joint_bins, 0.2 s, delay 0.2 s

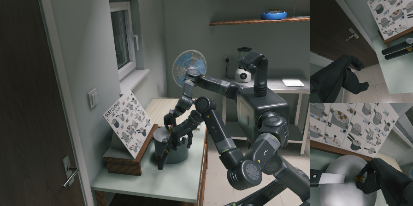R joints 113 26 -105 107 73 -99 121, 490 -121 181, -1 0 -100, 73 -68 -1, 9, tips 15 30 124, 16 63 125, 7 45 63, -10 43 56, -22 42 51. L joints 78 49 -34 116 64 -113 47, 460 262 303, -1 0 -100, -100 -3 1, 44, tips 15 -17 124, 24 -76 125, 6 -77 126, -10 -41 66, -21 -39 60. Torso joints 258. Base. Camera 545 1216 911, 2 -93 -38, -100 1 -7

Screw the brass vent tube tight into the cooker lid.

132 110 112 93 171 120 172 0 128 129 128 128 128 128 128 128 128 128 128 128 128 128 128 128 128 128 128 128 128 128 117 128 128 128 128 128 128 128 128 128 128 128 128 128 128 128 129 128 128 128
